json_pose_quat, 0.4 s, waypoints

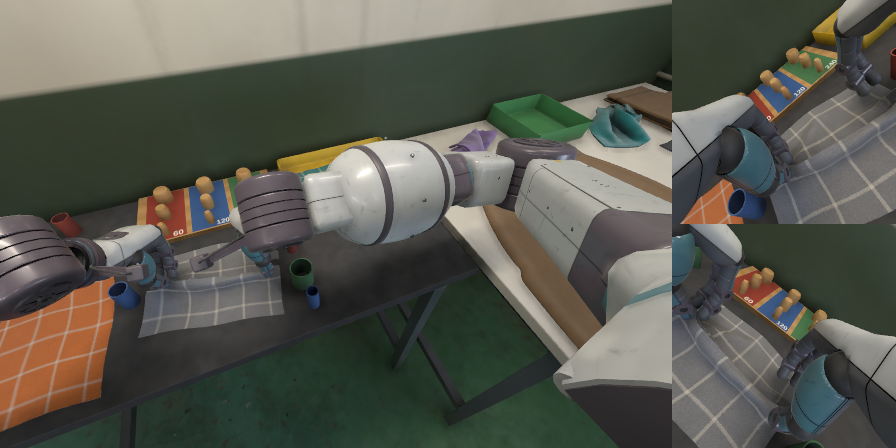R 580 -88 53, 0 1 -100, 100 -5 0, 42, tips 21 27 153, 31 90 155, 6 89 155. L 630 84 49, -1 -1 -100, -92 39 1, 0, tips 21 -55 151, 29 -73 154, 6 -73 151. Head -32 49. Camera 219 -41 530, 56 -35 -75, -52 -85 0
{"right": {"position": [0.580, -0.088, 0.053], "rotation": [0.003, -0.725, -0.689, -0.002], "gripper": 0.042, "thumb": [0.021, 0.027, 0.153], "index": [0.031, 0.090, 0.155], "middle": [0.006, 0.089, 0.155]}, "left": {"position": [0.630, 0.084, 0.049], "rotation": [0.007, 0.550, -0.835, 0.000], "gripper": 0.000, "thumb": [0.021, -0.055, 0.151], "index": [0.029, -0.073, 0.154], "middle": [0.006, -0.073, 0.151]}, "head": [-0.550, 0.849]}

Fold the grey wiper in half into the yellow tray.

{"right": {"position": [0.578, -0.086, 0.051], "gripper": 0.046, "thumb": [0.021, 0.024, 0.153], "index": [0.030, 0.092, 0.155], "middle": [0.006, 0.092, 0.155]}, "left": {"position": [0.630, 0.085, 0.045], "rotation": [0.005, 0.550, -0.835, 0.004], "thumb": [0.025, -0.076, 0.141], "index": [0.029, -0.052, 0.146], "middle": [0.006, -0.072, 0.151]}}
